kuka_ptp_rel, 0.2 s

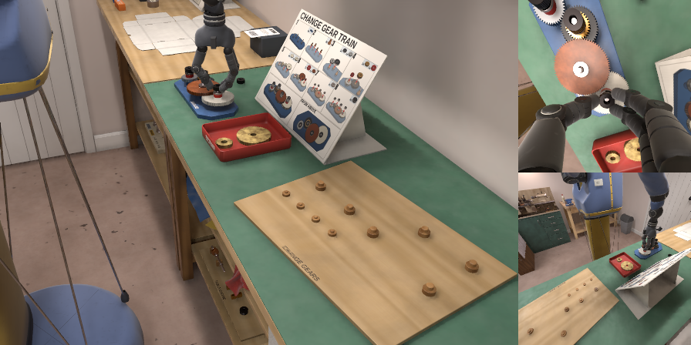R joints 111 -5 -131 109 -43 7 -144, 590 147 943, -1 1 -100, 96 -29 -1, 17, tips 0 -19 176, 15 20 178, -15 19 177. Torso joints 819. Base. Camera 317 -1288 1571, 23 81 -54, 96 -27 1

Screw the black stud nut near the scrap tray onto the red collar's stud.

PTP_REL {A1 -0.59, A2 0.48, A3 0.67, A4 -0.03, A5 -0.94, A6 -0.38, A7 4.91}
GRIP(1.6)
